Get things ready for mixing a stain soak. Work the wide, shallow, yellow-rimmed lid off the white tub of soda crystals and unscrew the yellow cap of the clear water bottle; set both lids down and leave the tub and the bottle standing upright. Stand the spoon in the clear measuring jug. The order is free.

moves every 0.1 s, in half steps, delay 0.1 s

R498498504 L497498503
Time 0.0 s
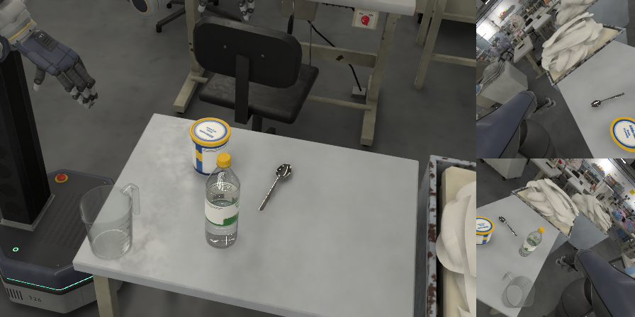C542 R419690511500600500597500477096t515488623i521606624m504606625r487607622l472604602e355705514 L497695605500600500403500523096t515512623i521394624m504394625r487393622l472396602e446707647

hold
Li501500500r500511501l500502501
R498498501 Li502500500m501500500r500542494l502524507
Li502500500m502500500r502563467l506554496
Lr503550448l507560468
Ll505537455
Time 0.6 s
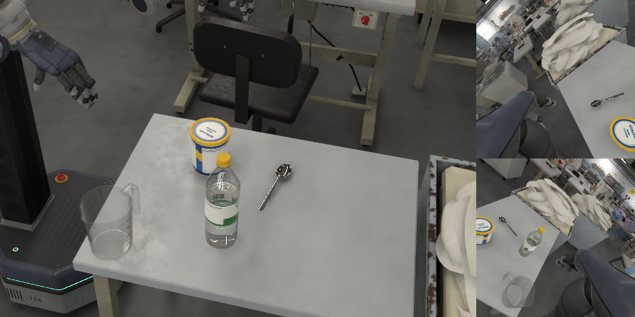C542 R419690511500600500597500477096t515488623i521606624m504606625r487607622l472604602e355705514 L497695605500600500403500523096t515512623i523395624m505394625r489451601l476439605e446707647

Ll501510466
Ll500500486
Lr500499495l500499494
Rt500499499i500502499
Rt500492497i500509496m500505498r500503499 Lr500500498
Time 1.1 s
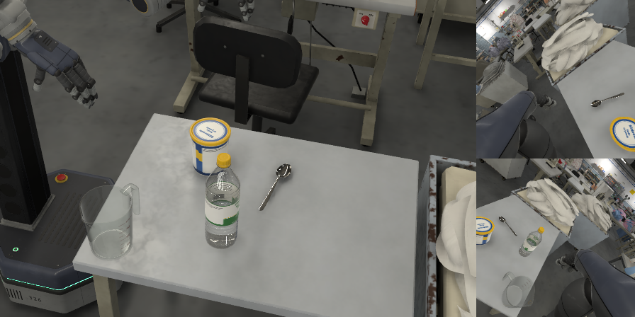C542 R419690511500600500597500477096t515488623i521606624m504606625r487607622l472604602e355705514 L497695605500600500403500523096t515512623i523394624m506394625r490460568l478461561e446707647

Rt499485492i500517490m500514492r500509495l499505497 Lr500500499
Rt501480487i500522485m500516489r500515490l499511492
Rt501484487i500517487m500515488r500516488l498517485
Rt500491492i500509491m500509492l499513488
Ri500504495m500508494r500508493
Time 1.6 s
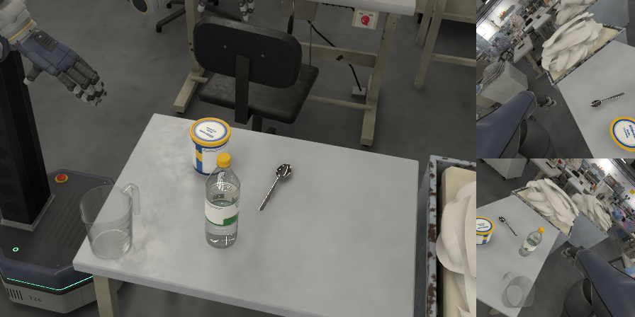C542 R419690511500600500597500477096t516467610i521627610m504625613r487623610l470618591e355705514 L497695605500600500403500523096t515512623i523394624m506394625r490460566l479461560e446707647

Rt500498498r500506495l499504495
Rt500501500i500499501m500501500r500502499l500501498 Lt500499500i500502500m500501500
R513516499506504495500t500508507i500488510m500489509r500490509l502491509e489512502 L491504492500510500500t500491501i500512501m500509500
R537542491518512487500t500512509i500487510m500487510r500488510l502488511e470522505 L479512476500526500500t500488501i501515501m500512500
R552558486525516483500t500511508i500485510m500487509r500487509l501495505e464530508 L473516466500536500500t500486501i501513500m500512500
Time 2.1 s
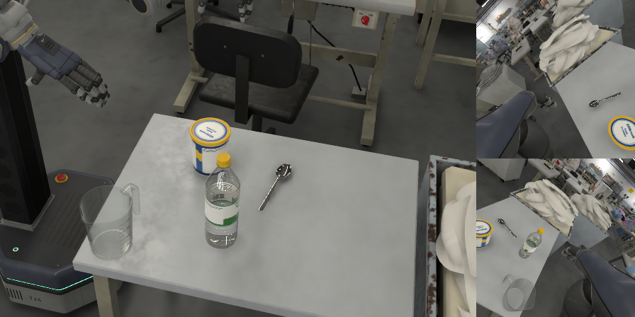C542 R422693511503600504597498475096t515469611i521623614m504624614r487624611l471617593e354706514 L496695603500600500404500528090t515507624i523403625m506399625r490460566l479461560e446707646

R553562485527518482500t500508505i500493505m500494504r500494504l500495504e478542508 L470516463499538498500t500489500i500512500m500512500
R555560487527518482500t500505503i500495503m500495503r500495503e499556508 L471516464499538498500t500489500i500512500m500512500
R555562487525518480500t500504502m500496502r500497502l500497502e512566511 L471518467498536501500t500488500i500506500m500512500
R556562488525518480500t500503502m500499500e520574514 L471518467498536501500t500495500i500505500m500505500
R556562488527518482500t500502500i500495502m500496501e530578519 L471516464500538500500t500496500i500503500m500505500
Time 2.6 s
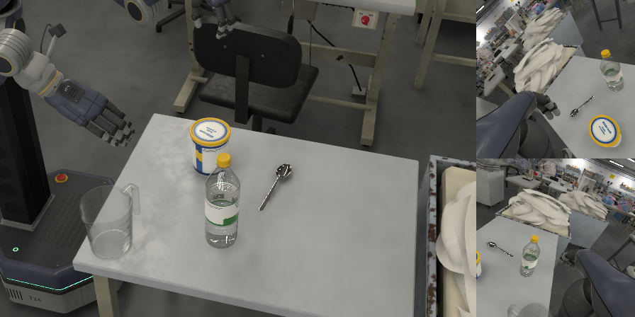C542 R438710507522594527590492458096t515481619i521611621m504613622r487613618l472609599e350718516 L488701593500600500420500560053t515488624i524420625m506419625r490460566l479461560e444713644

R555562487527518482500t500495497i501500500m500499500e530572522 L470516463500538500500t500497500
R555562487525518480500t500503501i500499500m500501500e522566526 L470516465498538501500i500502500
R555564487524518482500t500515504i500496501m500499500 L470516465498536501500t501486498i499507499m500507498r500499498l500500498
R555564489525518483500t500527506i499489503m500495501 L471516464499536498500t500496500i500502500m500503500r500500499l500500499
R555562489527518482500t501532504i499485504m500492501 L471518464500538500500t500502500i500498500m500499500r500500501
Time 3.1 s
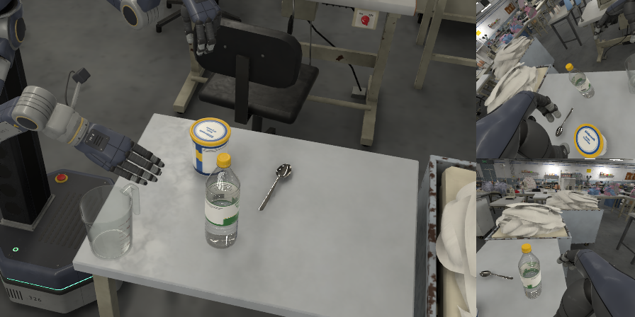C542 R455728503543579545580490441096t515490622i521607622m504611622r487613619l472609599e357738523 L480705582500600500447500585037t516478624i523426625m506425624r490460565l478461559e441715642

R555562489527518482500t500488497i500507498m500502500 L470516465500538500500r500500501l501500501
R555564489524518482500 L470516465498536501500
R555564489524518482500e523540533 L471516464498536501500
R556562494527518482500e523534533 L471516464499538498500
R557562498527518482500t500497499e527534534 L470516465499538498500
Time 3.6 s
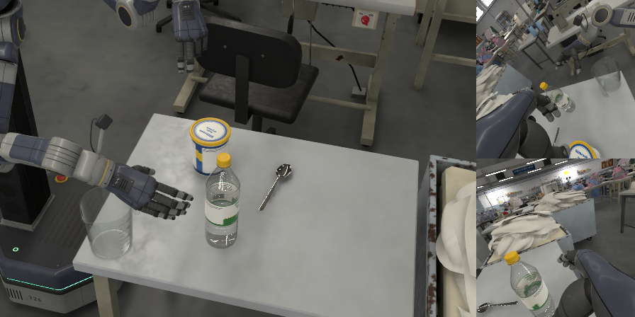C542 R472745500562557554568495427096t515484620i521611621m504611622r487613619l472609599e364751532 L473711571500600501481499598045t515483624i524423625m506423625r490460566l479461560e438714639

R559562510521514484500e530530532 L470516465498536501500
R561560527513510491500 L471516464498536501500
R546542529506506495500 L470516465500538500500
R519516515 L471516467500538500500
L476510476497526500500
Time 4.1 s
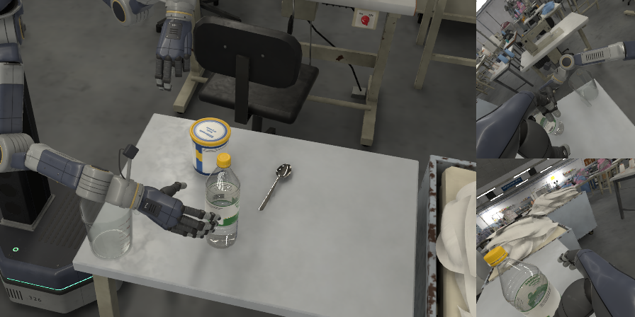C542 R487760504572542555560500420096t515482620i521611621m504612622r487613619l472609599e371758540 L465716560500600501518499598046t515483624i524423625m506423625r490460566l479461560e436709635

L486502491497510500500
hold
hold
L500500506500500500500
hold
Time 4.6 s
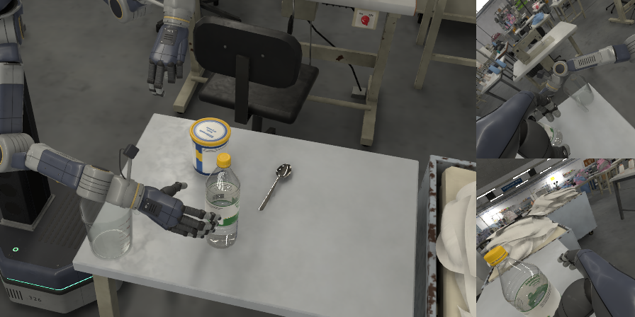C542 R487760504573542554560500420096t515482620i521611621m504612622r487613619l472609599e371759541 L463717557500600500526500597046t515483624i524423625m506423625r490460566l479461560e434706634

R498496501
R497494503
hold
hold
R502498506i500499500r500499501l500499501
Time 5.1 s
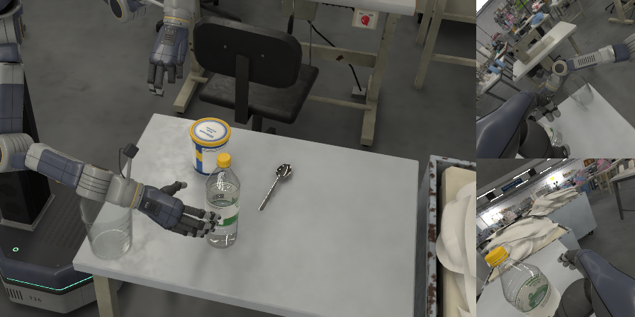C542 R487759504573542554560500420096t515482620i521611621m504612622r487613619l472609599e371759540 L463717557500600500526500597046t515483624i524423625m506423625r490460566l479461560e434706634

R523502520t500504502i500498501r500496502l500497503
R543506534t500513504i500493503m500497501
R553506542t500504502i500498501m500501500
R551506540t500511503i500495502m500496501
R540504534t500495499i500501500m500498501
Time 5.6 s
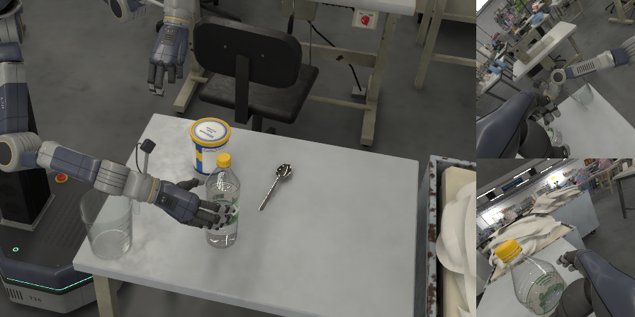C542 R496761511572542554560500420096t515490623i521607623m504611622r487609620l472605602e375758541 L463717557500600500526500597046t515483624i524423625m506423625r490460566l479461560e434706634

R528502526t500504501i500497501 L497498503
R515500514t500516502i500490503m500495501
Rt500499500i500501500m500501500
Ri500502500m500498502r500497501l500499501
Rt500497499i500495500r500496501l500496502
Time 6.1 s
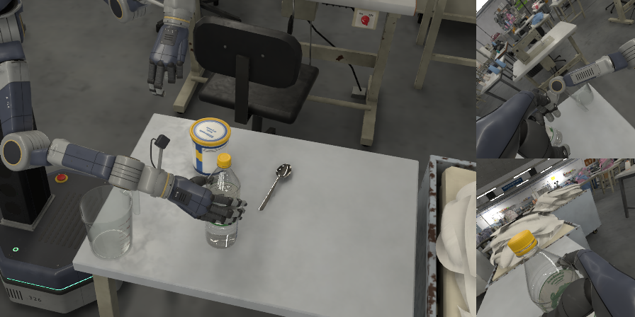C542 R502762515573542554560500420095t515495625i521603625m504607624r488609621l472605602e380758542 L463717557500600500526500597046t515483624i524423625m506423625r490460566l479461560e434706634

Rt500501500i500495501m500497501r500496501
R498498504i500497500m500495500r500494500l500499501
Ri500496500m500495500r500495500l500502499
Rm500495500r500495500
Ri500495500m500495500r500495500l500500501
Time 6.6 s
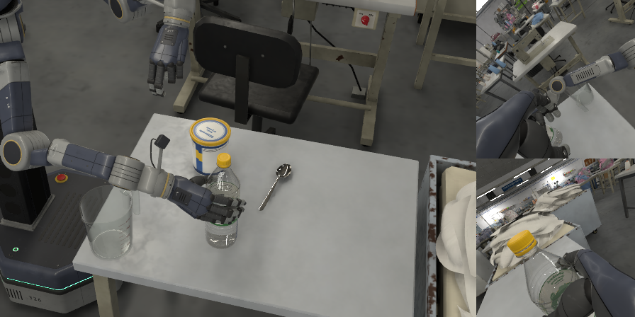C542 R502762515573542554560500420090t515494624i521596625m504601625r488600621l472602603e380758542 L463717557500600500526500597046t515483624i524423625m506423625r490460566l479461560e434706634

Ri500496500m500495500r500495500
Ri500496500m500495500r500495500
Ri500495500m500495500r500495500l500496502
Ri500495500m500495500r500495500l500496502
Ri500496500m500495500r500495500l500495502
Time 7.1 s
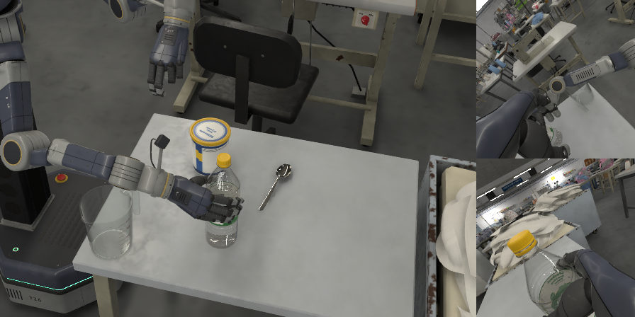C542 R502762515573542554560500420083t515493624i521589625m504593625r488592621l472598606e380758542 L463717557500600500526500597046t515483624i524423625m506423625r490460566l479461560e434706634

Ri500501500m500495500r500495500l500495502
Rm500495500r500500501l500495502
Rm500495500r500501500l500494501
Rt500508502i500496500m500499500r500499500l500495500
Rt501522502i500489500m500495500l500497500
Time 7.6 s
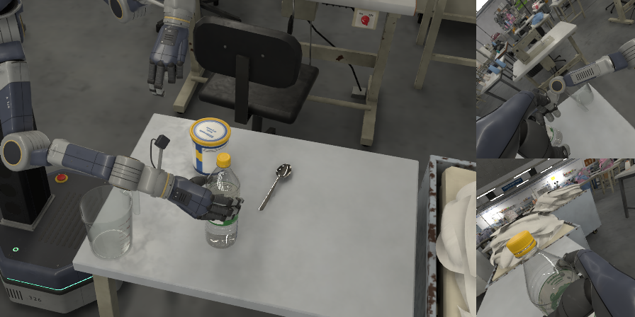C542 R502762515573542554560500420080t515494624i521589625m504588625r488591622l473587610e380758542 L463717557500600500526500597046t515483624i524423625m506423625r490460566l479461560e434706634

Rt501535500i500483499m500492499r500496500l499503499
Rt501535499i500483499m500489499r500494500l500502500
Rt501532498i500481498m500486498l499500500
Rl500499500
Rt500530498l500497501
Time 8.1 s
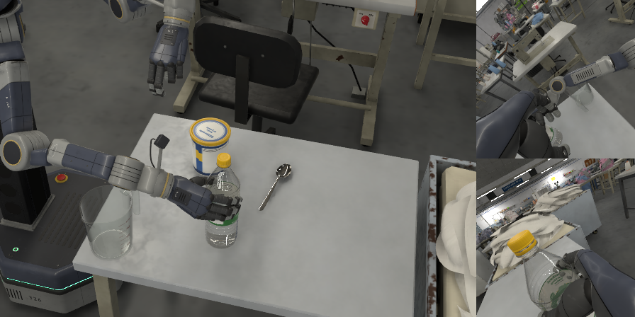C542 R502762515573542554560500420068t515504625i521585625m504588626r487590622l472588609e379758542 L463717557500600500526500597046t515483624i524423625m506423625r490460566l479461560e434706634

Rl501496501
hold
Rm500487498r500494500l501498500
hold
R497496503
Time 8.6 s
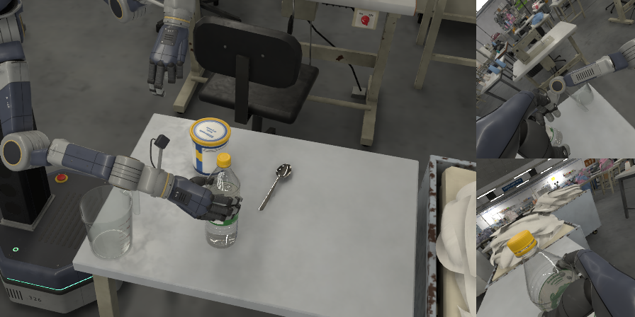C542 R502762515573542554560500420067t515504625i521585625m504588626r487590622l473587610e380758542 L463717557500600500526500597046t515483624i524423625m506423625r490460566l479461560e434706634

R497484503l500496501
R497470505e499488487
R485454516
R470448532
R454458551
